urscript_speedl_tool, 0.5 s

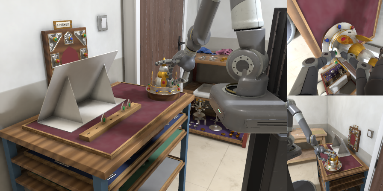R 162 364 1265, -32 87 37, -57 -49 65, 14, tips 0 -11 175, 30 126 155, 0 26 178, -30 127 155. Base. Camera 486, 0 34 94, 100 0 0

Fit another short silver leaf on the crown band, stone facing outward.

speedl(in_tool([0.007, 0.034, -0.060, 0.00, 0.00, 0.00]), a=5)
rq_move(231)
set_thumb([0.000, 0.000, 0.000])
set_index([0.000, 0.000, 0.000])
set_middle([0.000, 0.000, 0.000])
set_ring([0.000, 0.000, 0.000])
set_base([0.000, 0.000, 0.000])
